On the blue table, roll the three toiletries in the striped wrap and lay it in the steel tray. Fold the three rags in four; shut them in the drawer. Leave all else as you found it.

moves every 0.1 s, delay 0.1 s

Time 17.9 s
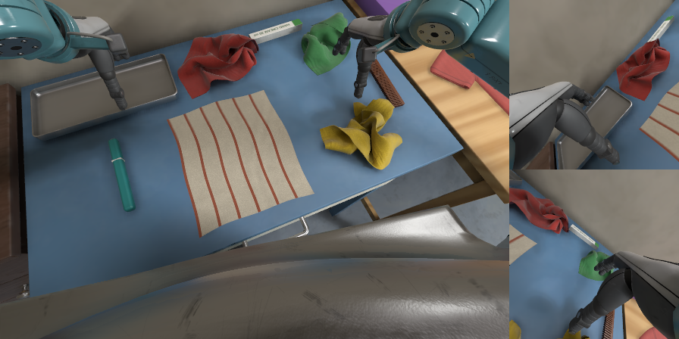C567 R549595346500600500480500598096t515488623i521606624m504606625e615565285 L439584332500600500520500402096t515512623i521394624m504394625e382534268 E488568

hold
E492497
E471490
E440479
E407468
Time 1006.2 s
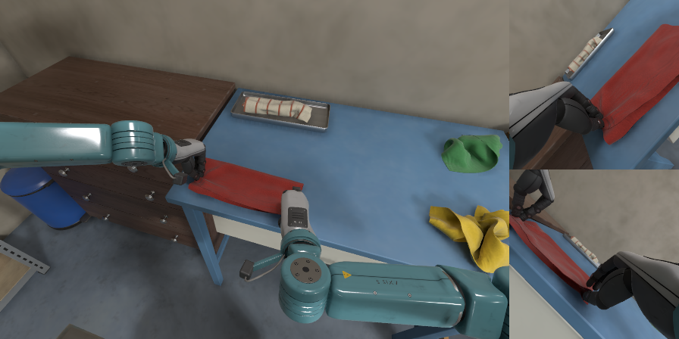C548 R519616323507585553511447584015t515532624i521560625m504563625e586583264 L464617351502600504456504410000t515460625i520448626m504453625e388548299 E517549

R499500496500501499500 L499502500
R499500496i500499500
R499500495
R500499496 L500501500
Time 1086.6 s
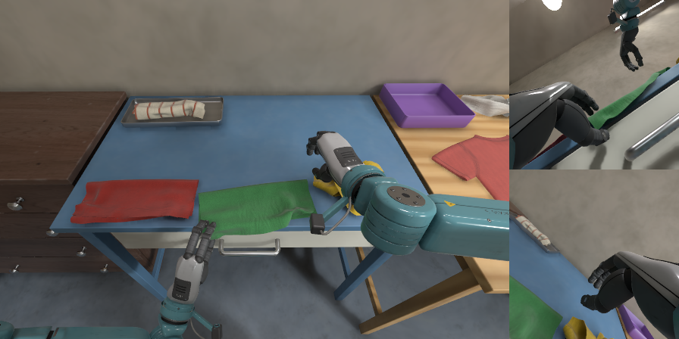C548 R532590336491582556487443581026t515526624i521568625m504567625e612566275 L475624312526517595495599484039t515480625i521425625m504425625e403599255 E500549

L500497500t500495500i500504500m500505500
L500496498t500496500i500504500m500505500
L500495497t500496500i500504500m500505500
L500496495t500495500i500504500m500505500
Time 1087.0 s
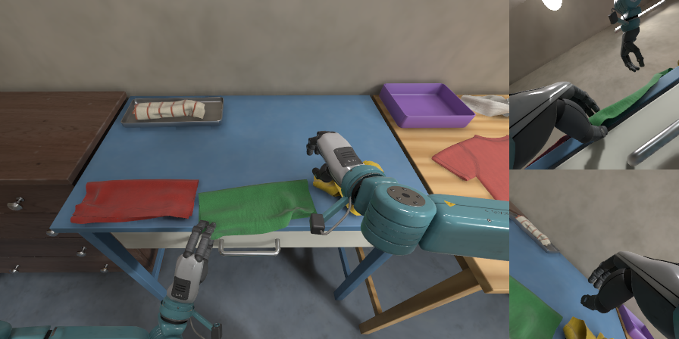C548 R532590336491582556487443581026t515526624i521568625m504567625e612566275 L475623311526517595496599483028t515474625i521430625m504432625e402598255 E500549

L500496495t500495500i500504500m500505500
L500496495t500495500i500504500m500505500
L500496495t500495500i500504500m500505500
L500496494t500495500i500504500m500506500
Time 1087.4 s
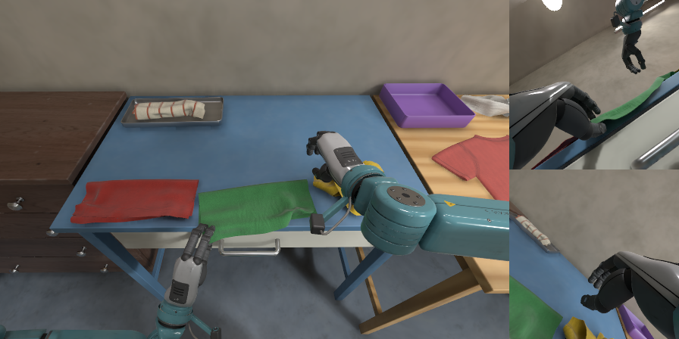C548 R532590336491582556487443581026t515526624i521568625m504567625e612566275 L475621309526517595495598483016t515468625i521435625m504438626e401598254 E500549

L500496495t500495500i500504500m500506500
L500498496t500495500i500504501m500506500
L500499496t500495500i500504501m500506500
Lt500495500i500506500m500506500
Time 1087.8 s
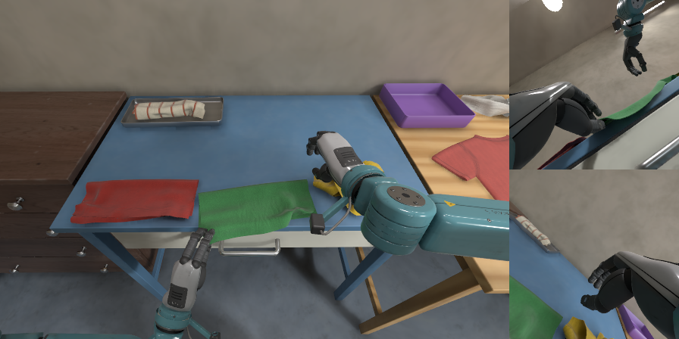C548 R532590336491582556487443581026t515526624i521568625m504567625e612566275 L475620307526517595495599483004t515462625i521440626m504445626e400598253 E500549

Lt500494500i500508500m500506500
L500500499t500494499i500507499m500506499
Lt500494499i500508498
Lt500494498m500503498
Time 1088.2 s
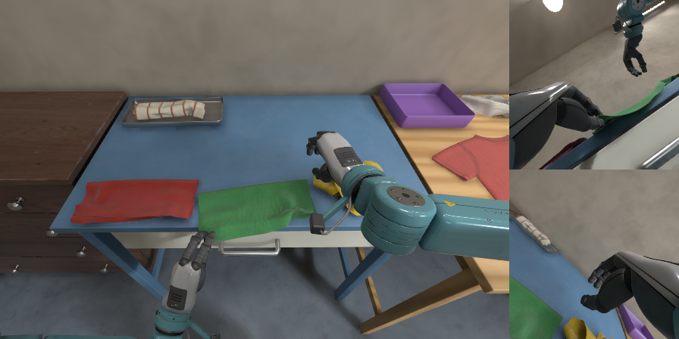C548 R532590336491582556487443581026t515526624i521568625m504567625e612566275 L475619307526517595495599483000t515459625i522446626m504450626e400598253 E500549

Lt501488495i499509496m500505497
Lt502482493i498513495m501507496
Lt502481492
Lt502481493
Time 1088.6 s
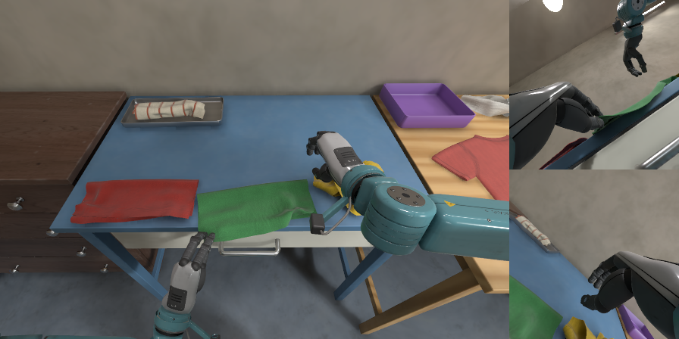C548 R532590336491582556487443581026t515526624i521568625m504567625e612566275 L475619307526517595495599483000t515459625i522448626m504452626e400598253 E500549

hold
Rt500497500i500502500m500503500 L500499501
R500498502501500500500t500496500i500504500m500504500 L500494502498500501500e497495505
R501496504502500500500i500503500 L500488504496500501500
R502493505504500501500 L501481506494500502500
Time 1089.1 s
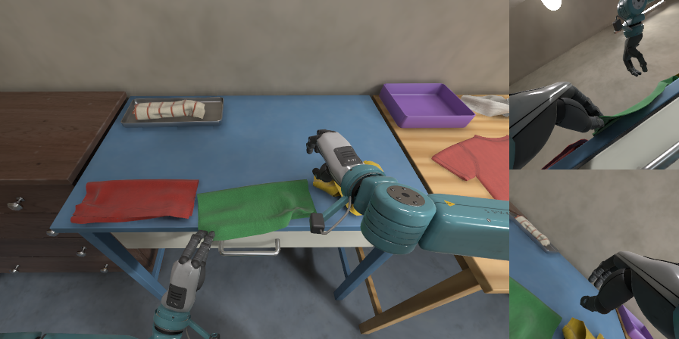C548 R532590337491581557487442580032t515524624i521570625m504570625e612566275 L475618307526519595495598482000t515459625i521448626m505452626e399597253 E500549

R502491506506500501500 L502475507493500502500
R502490508506500501500 L502472508492500502500
R503490509506500501500 L502471510492500502500
R504489511507499501500 L503469514493501502500
